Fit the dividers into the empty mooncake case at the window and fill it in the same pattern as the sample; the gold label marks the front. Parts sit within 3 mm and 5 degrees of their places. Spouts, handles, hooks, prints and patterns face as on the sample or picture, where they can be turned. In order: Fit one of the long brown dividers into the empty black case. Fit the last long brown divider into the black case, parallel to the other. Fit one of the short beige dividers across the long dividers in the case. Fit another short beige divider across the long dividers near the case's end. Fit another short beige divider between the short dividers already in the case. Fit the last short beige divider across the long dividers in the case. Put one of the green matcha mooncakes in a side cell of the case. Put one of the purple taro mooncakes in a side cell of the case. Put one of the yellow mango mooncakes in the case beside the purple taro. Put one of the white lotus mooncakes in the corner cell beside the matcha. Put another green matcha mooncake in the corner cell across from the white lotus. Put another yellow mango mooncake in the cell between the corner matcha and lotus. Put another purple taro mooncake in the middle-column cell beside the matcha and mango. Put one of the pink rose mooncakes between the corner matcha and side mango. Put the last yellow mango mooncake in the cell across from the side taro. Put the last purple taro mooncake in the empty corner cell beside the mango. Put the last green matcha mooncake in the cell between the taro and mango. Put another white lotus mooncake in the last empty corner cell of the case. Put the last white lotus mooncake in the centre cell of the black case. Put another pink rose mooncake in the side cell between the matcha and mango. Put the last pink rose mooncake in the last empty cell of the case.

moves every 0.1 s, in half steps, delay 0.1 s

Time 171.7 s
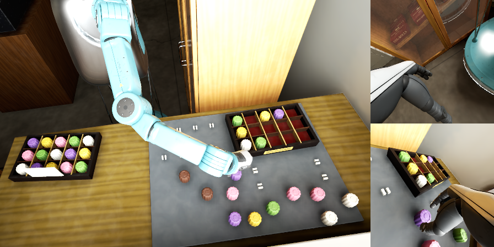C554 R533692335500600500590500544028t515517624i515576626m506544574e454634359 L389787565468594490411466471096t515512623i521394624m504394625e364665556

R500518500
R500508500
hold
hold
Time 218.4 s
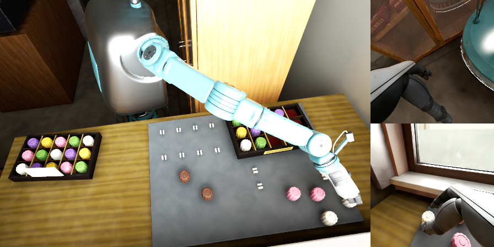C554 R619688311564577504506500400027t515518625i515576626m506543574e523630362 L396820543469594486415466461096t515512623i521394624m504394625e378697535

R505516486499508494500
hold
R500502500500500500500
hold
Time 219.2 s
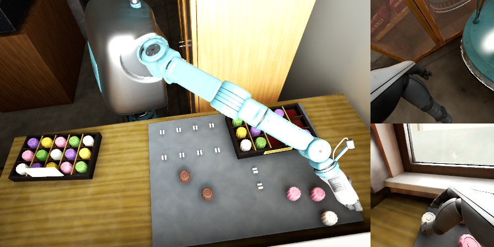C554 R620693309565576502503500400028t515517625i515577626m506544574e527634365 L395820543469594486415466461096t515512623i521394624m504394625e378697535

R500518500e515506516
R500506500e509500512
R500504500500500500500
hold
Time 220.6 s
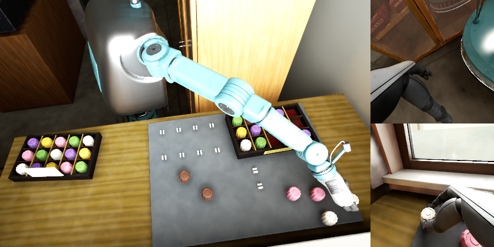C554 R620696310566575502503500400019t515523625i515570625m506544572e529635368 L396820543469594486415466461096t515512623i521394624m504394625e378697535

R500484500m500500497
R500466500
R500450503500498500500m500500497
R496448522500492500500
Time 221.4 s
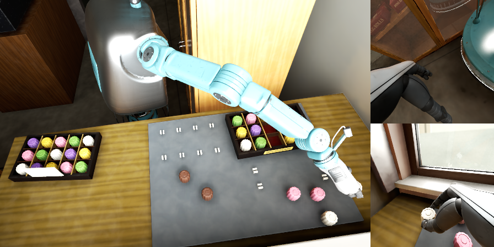C554 R618681319565575509515500401018t515523625i514570626m506544567e524612366 L395820543469594486415466461096t515512623i521394624m504394625e378697535

R472496594502472501500e433472449
R471500601502470501500e429498438
R476498605500468500500e439510449
R477498606500468500500
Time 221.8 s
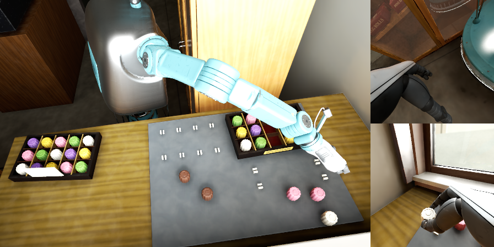C554 R612680339561576522534500406018t515523625i514570626m506544567e510610355 L396820543469594486415466461096t515512623i521394624m504394625e378697535

R476500605500470500500
R473500602500470500500e473506482
R474500601503470500500e478506486
R476500602503470500500e489500494
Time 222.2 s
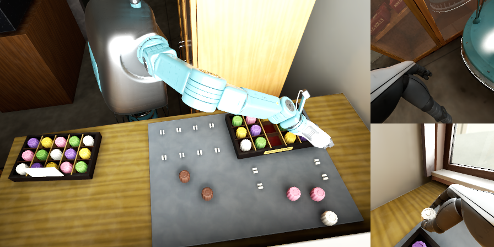C554 R607680360556576533552499415018t515523625i514570626m506544567e505610352 L396820543469594486415466461096t515512623i521394624m504394625e378697535

R476500602500470500500
R476500602500470500500
R476504595502470501500
R479508584502474501500
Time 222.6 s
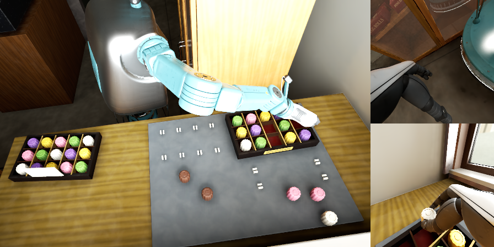C554 R601680382548575545569499428018t515523625i514570626m506544567e504611351 L395820543469594486415466461096t515512623i521394624m504394625e378697535

R485512566500480500500
R489516544500484500500e510516500
R495512524e507508500
hold
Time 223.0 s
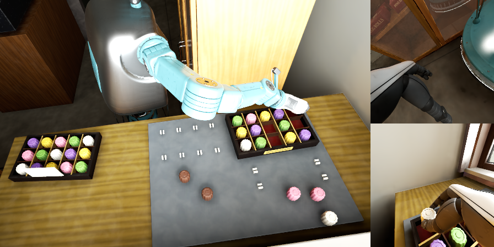C554 R598683397540576552580499440018t515523625i514570626m506544567e505614351 L396820543469594486415466461096t515512623i521394624m504394625e378697535

hold
hold
R500514497503498500500
R500530497504496501500
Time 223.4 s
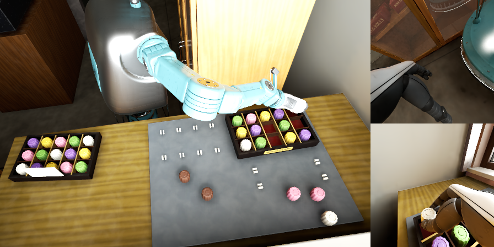C554 R597683398539575553581500441018t515523625i514570626m506544567e505616350 L396820543469594486415466461096t515512623i521394624m504394625e378697535

R500538497
R500536500502500501500
R500526500
R500518500
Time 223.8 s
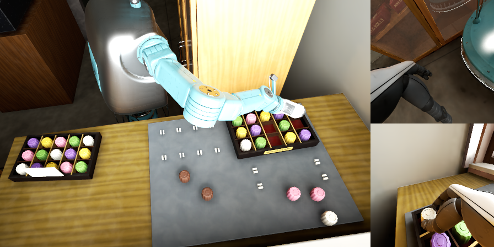C554 R597691398538574555581502442018t515523625i514570626m506544567e506623349 L396820543469594486415466461096t515512623i521394624m504394625e378697535

hold
R500502500
hold
hold
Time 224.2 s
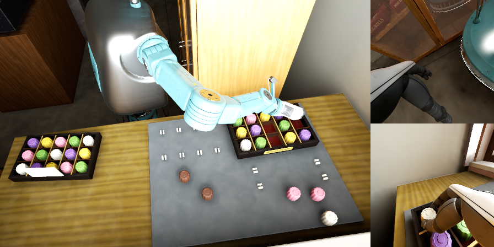C554 R597693398538574555581502442019t515523625i514570626m506544567e506624349 L395820543469594486415466461096t515512623i521394624m504394625e378697535

Rt500504499i501496499
R500498500t500501500i500499500
Rt500499500i500501500
Rt500498500i500502500
Rt500498500i500502500
R500498500t500497500i500503500
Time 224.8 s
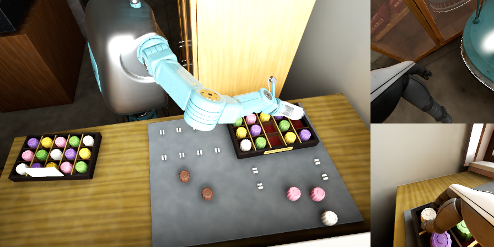C554 R597692398538574555581502442022t515521625i514572626m506544567e506623349 L396820543469594486415466461096t515512623i521394624m504394625e378697535

R500488500t500495500i500505500m500500503
R500476500t500497499m500500505
R500466500i501502499m500500505
R499464494t501500500m500500504
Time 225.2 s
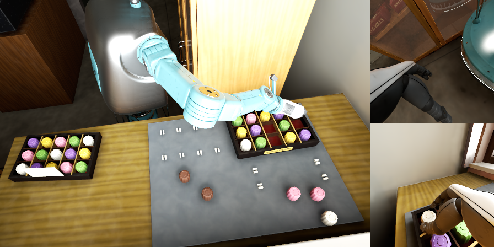C554 R597689398538574555581502442028t514517625i514577626m506543571e506621349 L396820543469594486415466461096t515512623i521394624m504394625e378697535

R501464473499500502500
R501470453498500503500i500499500
R500480440496500502500
R500492440496500502500
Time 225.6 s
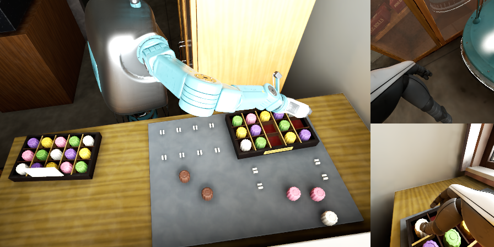C554 R597682389537576554581502442027t515517625i515576625m506543574e503609351 L395820543469594486415466461096t515512623i521394624m504394625e378697535

R500500450
R499502464
R499500482
hold
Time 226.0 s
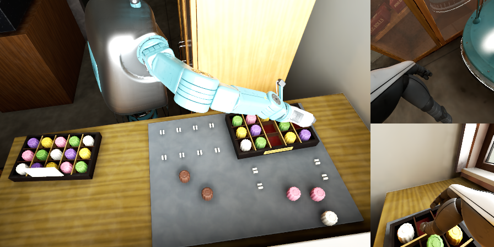C554 R597682381536576553581502442027t515517625i515576625m506543574e501607351 L396820543469594486415466461096t515512623i521394624m504394625e378697535

hold
hold
hold
Re498508496
Re493520490
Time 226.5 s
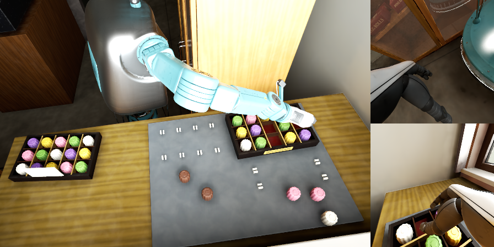C554 R597681381536577553581502442027t515517625i515576625m506543574e501607351 L396820543469594486415466461096t515512623i521394624m504394625e378697535

Re489528484
R500502500e488530483
Re489534484
Re488532486
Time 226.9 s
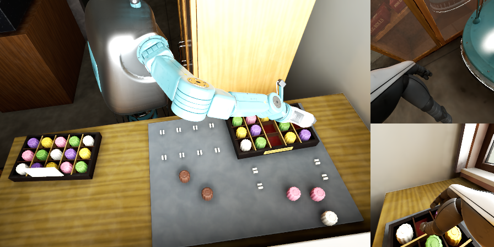C554 R597682381536577553581502442027t515517625i515576625m506543574e499612348 L395820543469594486415466461096t515512623i521394624m504394625e378697535

Re488534486
Re490534487
Re488530489
Re492530491
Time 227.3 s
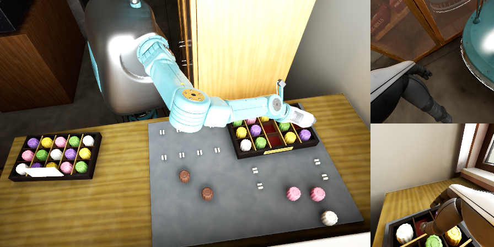C554 R597682381536577553581502442027t515517625i515576625m506543574e496619345 L395820543469594486415466461096t515512623i521394624m504394625e378697535

Re495530494
Re496530495
Re492524494
Re494522495
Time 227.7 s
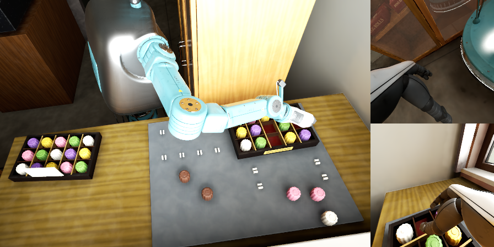C554 R597682381536576553581502442027t515517625i515576625m506543574e495625344 L396820543469594486415466461096t515512623i521394624m504394625e378697535

Re495524496
Re495526496
Re495526496
hold
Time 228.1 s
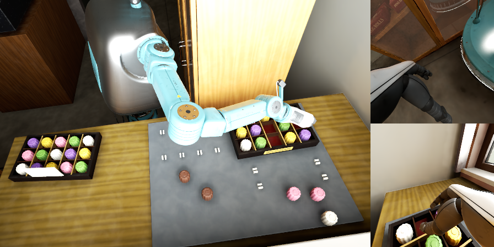C554 R597682381536577553581502442027t515517625i515576625m506543574e493632343 L395820543469594486415466461096t515512623i521394624m504394625e378697535

Re497520498
Re497526498
Re497526498
Re497526500 Le500500500
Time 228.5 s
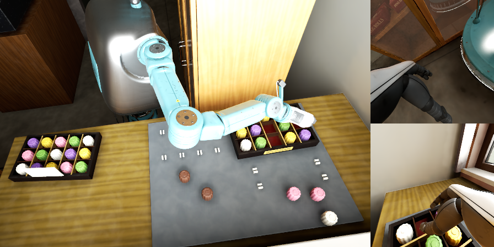C554 R597682381536577553581502442027t515517625i515576625m506543574e492636342 L395820543469594486415466461096t515512623i521394624m504394625e378697535

Re497526500 Le502500501
Re498526503
Re498528503
Re498530503
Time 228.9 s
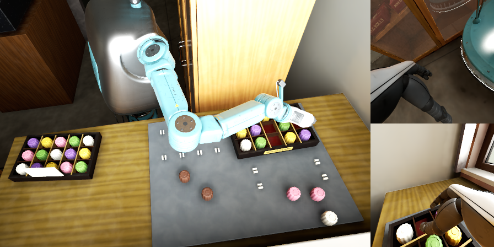C554 R597682381536577553581502442027t515517625i515576625m506543574e492640343 L396820543469594486415466461096t515512623i521394624m504394625e378697535

Re499532504
hold
hold
hold
